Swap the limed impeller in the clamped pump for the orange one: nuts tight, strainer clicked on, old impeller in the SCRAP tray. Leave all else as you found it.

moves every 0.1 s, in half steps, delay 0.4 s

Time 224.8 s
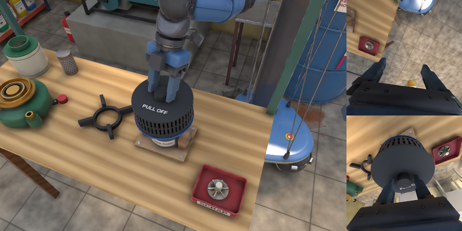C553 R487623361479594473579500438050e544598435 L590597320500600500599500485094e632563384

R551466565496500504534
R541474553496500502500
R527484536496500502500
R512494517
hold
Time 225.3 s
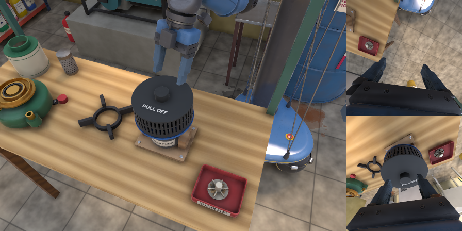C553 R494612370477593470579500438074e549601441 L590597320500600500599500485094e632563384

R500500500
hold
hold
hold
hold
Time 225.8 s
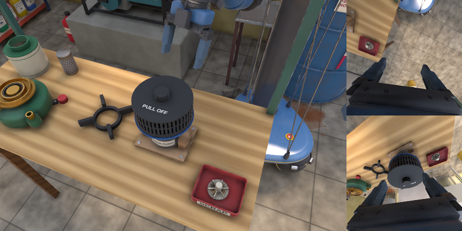C553 R500608378475591468579500438094e554603447 L590597320500600500599500485094e632563384

hold
hold
hold
hold
hold
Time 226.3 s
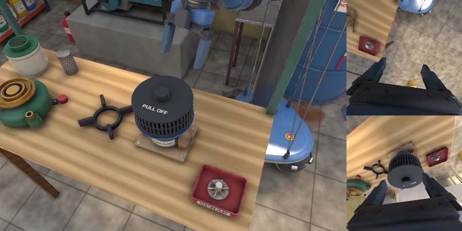C553 R500608379475591468579500438094e554603447 L590597320500600500599500485094e632563384

hold
hold
hold
hold
hold
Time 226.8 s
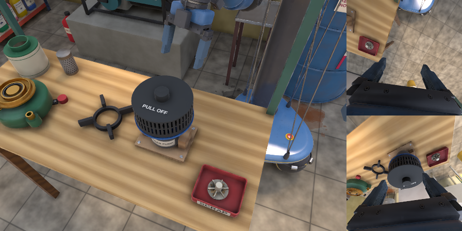C553 R500608378475591468579500438094e554603447 L590597320500600500599500485094e632563384

hold
hold
hold
hold
hold
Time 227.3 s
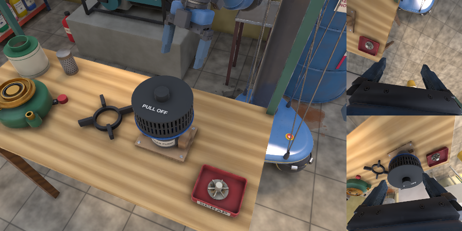C553 R500608379475591468579500438094e554603447 L590597320500600500599500485094e632563384

done
